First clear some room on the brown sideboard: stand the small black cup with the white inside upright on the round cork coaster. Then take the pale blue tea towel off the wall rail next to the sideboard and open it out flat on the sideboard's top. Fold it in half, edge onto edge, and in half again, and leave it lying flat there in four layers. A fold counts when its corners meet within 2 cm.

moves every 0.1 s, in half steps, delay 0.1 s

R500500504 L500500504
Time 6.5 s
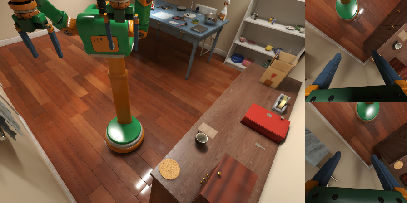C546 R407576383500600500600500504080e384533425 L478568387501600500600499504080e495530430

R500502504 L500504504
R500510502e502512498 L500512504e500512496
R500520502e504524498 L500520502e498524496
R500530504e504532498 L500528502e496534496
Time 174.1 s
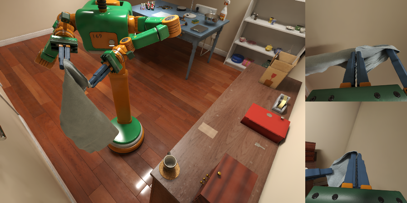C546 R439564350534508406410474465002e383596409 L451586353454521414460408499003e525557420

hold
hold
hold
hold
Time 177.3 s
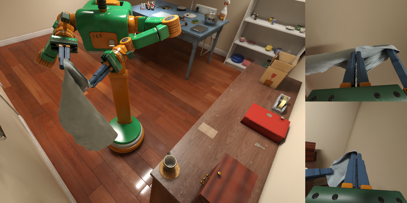C546 R439564350534508406410474465002e383596409 L451586353454521414460408499003e525557420

hold
hold
hold
hold
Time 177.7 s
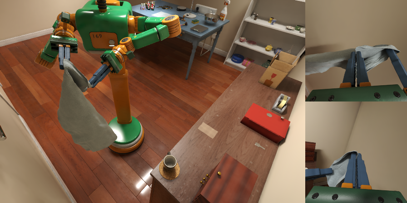C546 R439564350534508406410474465002e383596409 L451586353454521414460408499003e525557420

hold
hold
hold
L498498504
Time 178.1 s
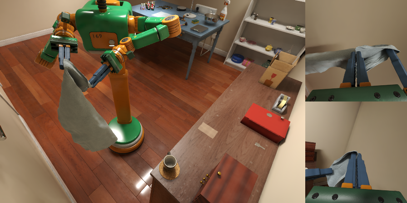C546 R439564350534508406410474465002e383596409 L451586353454521414460408499003e525557420

L496494502500500500510e492486498
L496492502e490480500
L496492504502500500527e492484500
L500494506e496488502
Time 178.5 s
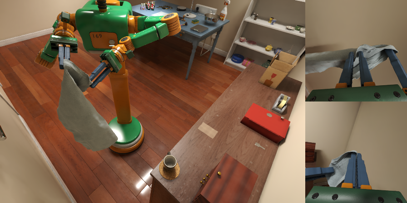C546 R439564350534508406410474465002e383596409 L451585353454520414460408500013e524554420

L504496510500500500513e502490506
L510496522
L516498530500498500511
L524496532e520494524
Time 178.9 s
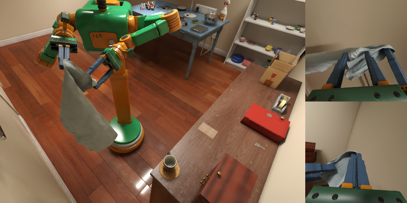C546 R439564350534508406410474465002e383596409 L452584356454521414460408499044e524552422

L532498528500500500510e526492534
L542498521
L546498517500500498505
L540498514
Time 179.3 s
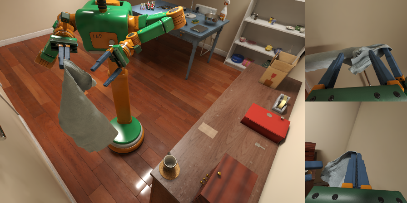C546 R439564350534508406410474465002e383596409 L459583361454521414460408499065e531552429

L528498510500500500500
hold
L502500502
hold
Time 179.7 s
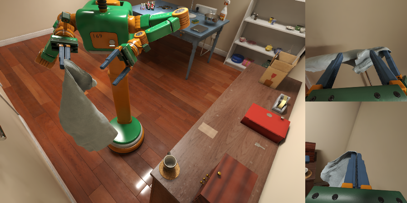C546 R439564350534508406410474465002e383596409 L466583363454521414460408499070e536554436

hold
hold
hold
hold
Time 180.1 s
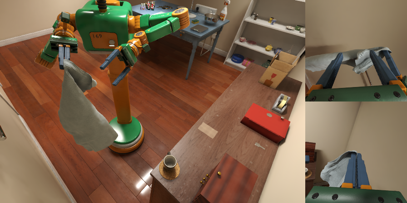C546 R439564350534508406410474465002e383596409 L466583363454521414460408499070e536554436

hold
hold
hold
hold
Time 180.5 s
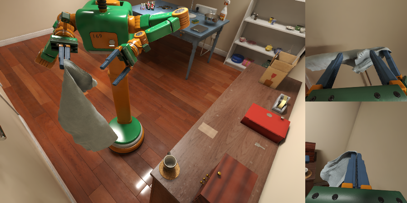C546 R439564350534508406410474465002e383596409 L466583363454521414460408499070e536554436

hold
hold
hold
hold
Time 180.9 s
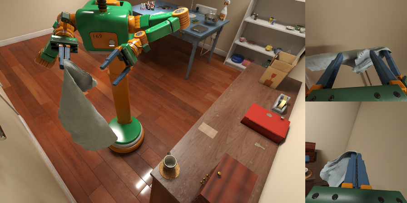C546 R439564350534508406410474465002e383596409 L466583363454521414460408499070e536554436

hold
hold
hold
hold
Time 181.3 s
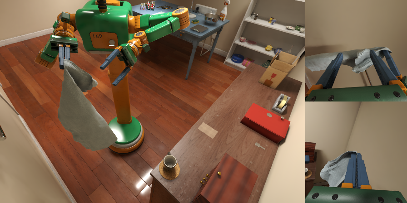C546 R439564350534508406410474465002e383596409 L466583363454521414460408499070e536554436

hold
hold
hold
hold
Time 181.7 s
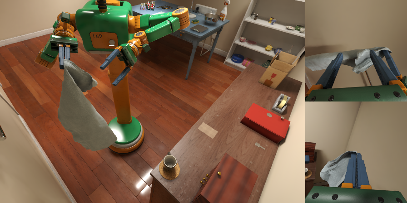C546 R439564350534508406410474465002e383596409 L466583363454521414460408499070e536554436

hold
hold
hold
hold
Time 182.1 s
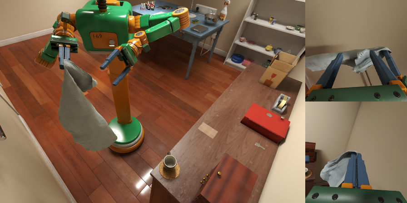C546 R439564350534508406410474465002e383596409 L466583363454521414460408499070e536554436

hold
hold
hold
hold
